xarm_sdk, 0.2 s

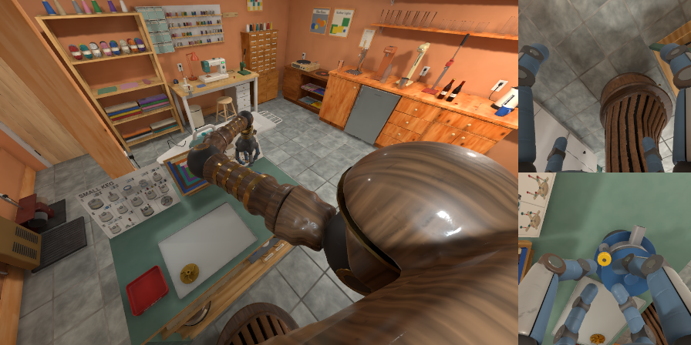R 777 -457 1077, -1 0 -100, -97 25 1, 38, tips 0 -29 179, 29 0 179, 0 29 179, -29 0 179. L 49 563 866, 0 0 -100, 97 23 0, 195, tips 0 110 179, 110 0 179, 0 -110 179, -110 0 179. Base. Head -36 46. Camera 99 -46 1792, 56 -41 -72, -59 -81 0
right.set_servo_cartesian([777.2, -457.4, 1076.7, 179.7, -0.4, -104.6])
right.set_gripper_position(165)
right.move_thumb(0.0, -28.9, 178.7)
right.move_index(28.5, -0.1, 178.9)
right.move_middle(0.0, 28.5, 178.9)
right.move_ring(-28.5, -0.1, 178.9)
left.set_servo_cartesian([49.4, 563.4, 866.3, 179.8, -0.1, 103.1])
left.set_gripper_position(850)
left.move_thumb(0.0, 109.7, 178.8)
left.move_index(109.8, 0.0, 178.8)
left.move_middle(0.0, -109.7, 178.9)
left.move_ring(-109.8, 0.0, 178.8)
base.move(0.0, 0.0, 0.0)
head.move(-36.1, 45.8)

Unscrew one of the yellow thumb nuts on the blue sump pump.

right.set_servo_cartesian([778.0, -457.4, 1062.3, 180.1, -0.3, -104.3])
right.move_thumb(0.0, -28.3, 179.5)
right.move_index(28.6, 0.0, 179.2)
right.move_middle(0.0, 28.6, 179.2)
right.move_ring(-28.6, 0.0, 179.2)
left.set_servo_cartesian([49.7, 563.1, 866.5, 179.8, -0.1, 103.0])
